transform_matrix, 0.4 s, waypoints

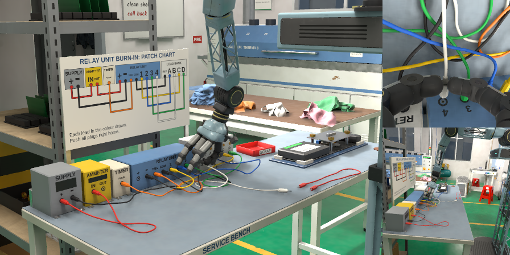R 767 -23 51, 23 26 -94, -15 96 23, 4, tips 0 -16 158, 30 94 176, 0 12 161, -30 94 176. Base. Camera -629 1091 571, 78 -59 -21, -61 -79 -1
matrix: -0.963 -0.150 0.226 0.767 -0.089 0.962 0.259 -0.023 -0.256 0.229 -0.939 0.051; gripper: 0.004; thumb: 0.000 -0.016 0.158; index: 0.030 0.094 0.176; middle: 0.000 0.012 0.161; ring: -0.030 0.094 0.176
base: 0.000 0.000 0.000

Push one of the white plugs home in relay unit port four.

matrix: -0.962 -0.149 0.227 0.779 -0.088 0.962 0.259 -0.021 -0.257 0.229 -0.939 0.048; gripper: 0.001; thumb: 0.000 -0.010 0.155; middle: 0.000 0.002 0.156; ring: -0.030 0.093 0.176
